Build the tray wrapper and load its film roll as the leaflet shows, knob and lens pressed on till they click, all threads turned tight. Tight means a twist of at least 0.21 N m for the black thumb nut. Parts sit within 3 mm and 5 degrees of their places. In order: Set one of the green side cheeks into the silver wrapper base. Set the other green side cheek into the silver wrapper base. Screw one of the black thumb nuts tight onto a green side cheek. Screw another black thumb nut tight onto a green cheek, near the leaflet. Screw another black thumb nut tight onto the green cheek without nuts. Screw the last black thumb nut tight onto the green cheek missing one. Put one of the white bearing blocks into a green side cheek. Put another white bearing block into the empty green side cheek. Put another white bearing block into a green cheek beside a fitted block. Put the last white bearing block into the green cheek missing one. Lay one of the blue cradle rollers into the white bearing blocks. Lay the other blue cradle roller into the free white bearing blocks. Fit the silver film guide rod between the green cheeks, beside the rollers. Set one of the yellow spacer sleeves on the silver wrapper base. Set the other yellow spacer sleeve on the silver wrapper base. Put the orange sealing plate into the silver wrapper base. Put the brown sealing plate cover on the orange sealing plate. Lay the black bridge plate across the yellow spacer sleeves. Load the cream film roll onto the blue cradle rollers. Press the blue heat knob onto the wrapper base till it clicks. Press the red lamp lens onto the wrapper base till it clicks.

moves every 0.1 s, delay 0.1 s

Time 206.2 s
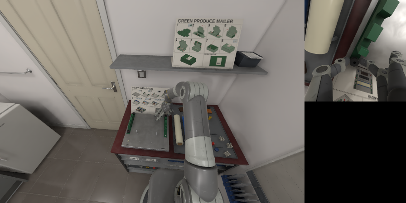C544 R536707414498600499408498461025t500472675i530608670m500521677r470604673e548574340

R500500500500469500500t500504499i500515488m500494498r500519485
R500500500500487500500t500509497i500507495m500486495r500512491
R500500500500514500500t500513496i500497503m500482493r500499500
R499500500500537500500i500493506r500495504
R499500501499547499500t500512497i500492506m500483494r500495504
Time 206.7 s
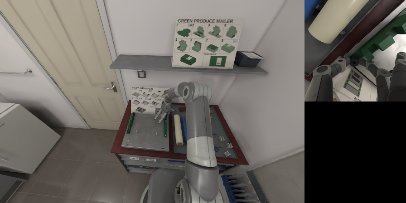C544 R536707414498600499417498444022t500474675i530618663m500519677r470614666e551575340

R500500501499548499500i500493505r500497502
R500500501499547499500i500494504e481498499
R500500501499545500500t500509497i500497502m500486495
R501500500500532500500t500503499i500501499m500495498r500501499
R501500500500516499500t500499500i500504498m500501500
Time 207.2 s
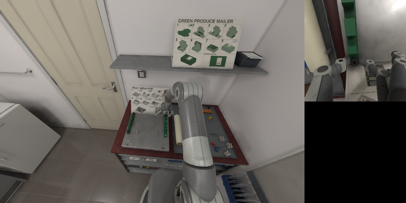C544 R536707414498600498404498528022t500474675i530609670m500520677r470609669e542574340

R501500500500506499500t500498500m500501500
hold
R501500500r500500501
hold
R500500500500497500500t500501500r500500501
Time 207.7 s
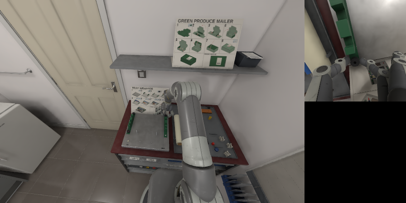C544 R536707414499600499407499537026t500472675i530611668m500522677r470611668e541574340

R500500500500480501500m500498499r500499500
R500500499500461501500r500501499
R501500499501454501500t500501500m500498499r500501500
R500500499501452501500r500501500
R500500500501452500500
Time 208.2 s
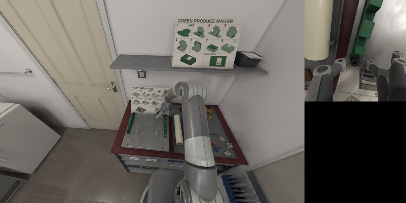C544 R536707414498600499402498479025t500473675i530611668m500521677r470611668e546574340

R500500500501456500500i500513489m500502501r500514489
R500500500500469501500t500505499i500512490m500494499r500512490
R499500500500487501500t500510497i500506495m500487496r500506495
R498500500500514500500t500513496i500498502m500482494r500495504e491498500
R499500500499537499500i500494504m500484494r500492506
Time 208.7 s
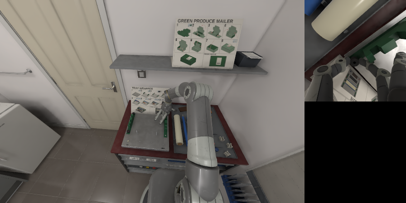C544 R536707414498600498427498432022t500474675i530617664m500519677r470621660e553575340

R499500500499547499500t500513496i500494504m500483494r500492506
R499500500500548499500t500514496i500494504m500484494r500492506
R500499501500547499500i500492505r500492505
R500499501499545500500t500510497i500495503m500487496r500495503
R500500500499532500500t500503499i500501499m500495499r500502499
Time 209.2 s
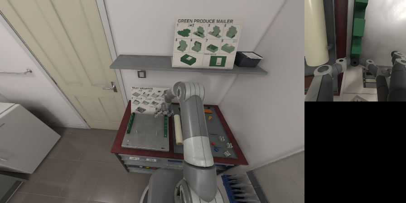C544 R536707414498600499401499514021t500475676i530607671m500519677r470608670e544574340

Rt500499500i500505497m500501500r500506496
R500500500500486500500t500497500i500505497m500502500
R501500499501463500500r500503498
R501500499501454501500r500504497
R500500499501452501500t500501500
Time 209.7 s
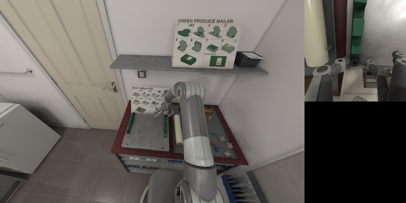C544 R536707414498600499400498497026t500472676i530611668m500522677r470610669e544574340

R500500500501452500500r500505496e513502500
R500500500501456501500t500501500i500514489m500501500r500514488
R500500500500469501500t500503499i500512491m500496499r500513489
R500500500500487500500t500508497i500503497m500488496r500508494
R499500500500514500500t500513496i500496503m500482494r500499500
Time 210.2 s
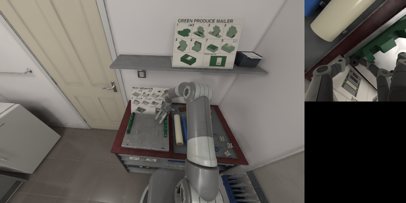C544 R536707414498600498428497430024t500473675i530621660m500521677r470617663e552575340

R499500500500537499500i500492506m500483493r500495504
R499499501499546499500t500513496i500492506m500483494r500492506
R500499501499548499500i500492505r500492505
R500500500499548499500i500492505r500494504
R500499500499545500500t500509497i500495503m500487495r500498501e482498499
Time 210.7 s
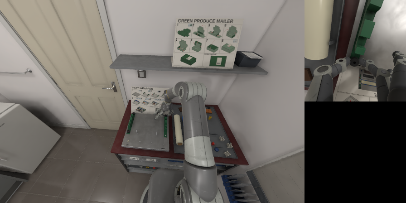C544 R536707414498600498400498496020t500475675i530609668m500519677r470609669e546574340

R501499500500531500500t500503499i500502499m500495498r500503499
R501499500500513499500t500499500i500505497m500501500r500504498
R501499499500486500500t500498500m500502500
R500500499501463500500t500498500
R501500499501454500500
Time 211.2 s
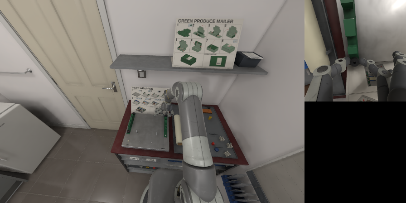C544 R536707414498600498401498516025t500473675i530611667m500522677r470612668e542574340

R500500500501452501500
R500500500501452501500
R501500500501455501500t500499501i500513490m500502501r500514488
R500500499500469500500t500503499i500511491m500497499r500513489
R500500500500488500500t500508498i500503498m500489497r500508494
